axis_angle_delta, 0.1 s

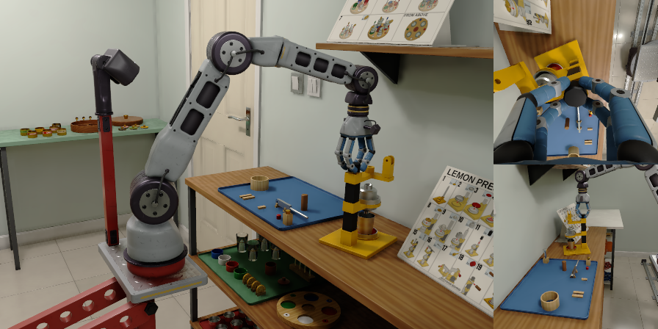R 854 -170 1079, 0 -1 -100, -100 5 0, 12, tips 19 -15 146, 18 12 146, -18 16 146, -18 -14 146. Base. Camera -102 -1180 1449, 49 83 -26, 86 -50 1

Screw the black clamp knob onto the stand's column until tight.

position: -0.1 0.0 0.1; rotation: 0.00 0.00 1.00 3.5; gripper: 1.2; thumb: 0.0 0.0 -0.1; index: 0.0 0.0 0.0; middle: 0.0 0.0 -0.1; ring: 0.0 0.1 -0.1
base: 0.0 0.0 0.0
